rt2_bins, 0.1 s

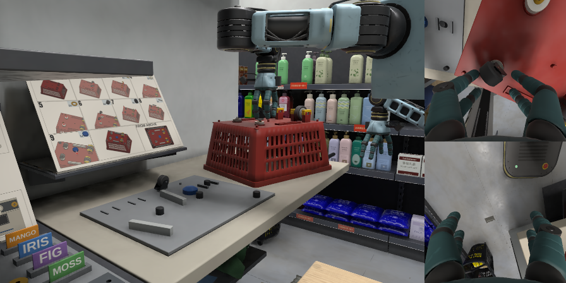R 334 -302 46, 0 0 -100, 0 100 0, 112, tips 19 -66 131, 19 66 131, -19 66 131, -19 -66 131. L 434 191 218, 0 0 -100, 53 -85 0, 52, tips 18 34 131, 19 -34 131, -19 -33 131, -19 33 131. Base. Camera -363 887 303, 84 -51 -17, -52 -85 0

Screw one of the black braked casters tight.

0 128 128 128 128 128 128 0 128 128 128 128 128 128 128 128 128 128 128 128 130 127 128 128 128 155 189 128 125 128 128 131 128 128 130 128 128 125 128 128 128 128
